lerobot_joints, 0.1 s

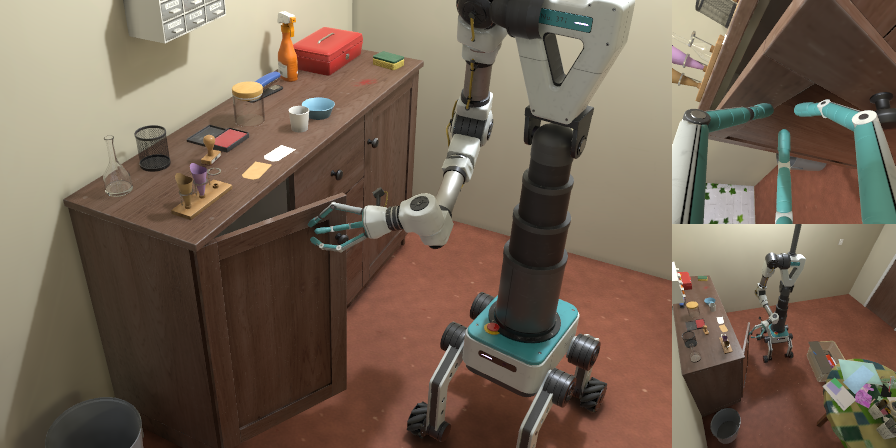R joints -18 9 -14 94 -69 -78 -76, 371 -440 282, 35 -87 -34, -13 32 -94, 29, tips 0 -21 199, 18 10 199, -18 11 200. Torso joints 373. Base. Camera 1547 552 1317, -66 -52 -55, -61 79 -1
{"j1.pos": -18.2, "j2.pos": 9.2, "j3.pos": -14.1, "j4.pos": 94.1, "j5.pos": -68.7, "j6.pos": -78.4, "j7.pos": -75.6, "grip.pos": 17, "thumb_x.pos": 0.0, "thumb_y.pos": -21.0, "thumb_z.pos": 199.4, "index_x.pos": 17.8, "index_y.pos": 10.4, "index_z.pos": 199.4, "middle_x.pos": -18.3, "middle_y.pos": 10.9, "middle_z.pos": 199.5, "t1.pos": 373.1, "forward.pos": 0.0, "left.pos": 0.0, "turn_left.pos": 0.0}

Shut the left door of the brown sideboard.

{"j1.pos": -19.7, "j2.pos": 12.8, "j3.pos": -10.4, "j4.pos": 92.0, "j5.pos": -67.4, "j6.pos": -76.3, "j7.pos": -72.0, "grip.pos": 17, "thumb_x.pos": 0.0, "thumb_y.pos": -21.2, "thumb_z.pos": 199.4, "index_x.pos": 18.3, "index_y.pos": 11.1, "index_z.pos": 199.9, "middle_x.pos": -18.4, "middle_y.pos": 10.2, "middle_z.pos": 200.0, "t1.pos": 373.1, "forward.pos": 0.0, "left.pos": 0.1, "turn_left.pos": 0.0}
